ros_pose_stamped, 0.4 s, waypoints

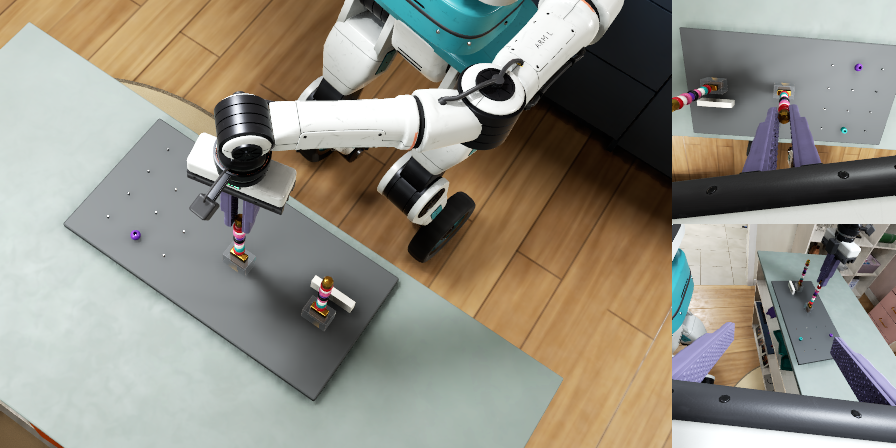R 365 -299 387, 21 80 -57, 98 -18 10, 128. L 606 107 189, 1 0 -100, 38 -92 0, 15. Camera 961 460 1344, -35 -20 -91, -69 72 11
right_pose: {position: {x: 0.3654, y: -0.2989, z: 0.3868}, orientation: {x: -0.666, y: -0.584, z: -0.383, w: 0.261}}
right_gripper: {position: 0.1280}
left_pose: {position: {x: 0.6061, y: 0.1066, z: 0.1891}, orientation: {x: 0.981, y: 0.195, z: 0.004, w: 0.001}}
left_gripper: {position: 0.0147}

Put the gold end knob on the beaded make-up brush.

right_pose: {position: {x: 0.3655, y: -0.2990, z: 0.3870}, orientation: {x: -0.666, y: -0.584, z: -0.383, w: 0.261}}
left_pose: {position: {x: 0.6061, y: 0.1065, z: 0.1841}, orientation: {x: 0.981, y: 0.195, z: 0.004, w: 0.001}}
left_gripper: {position: 0.0000}
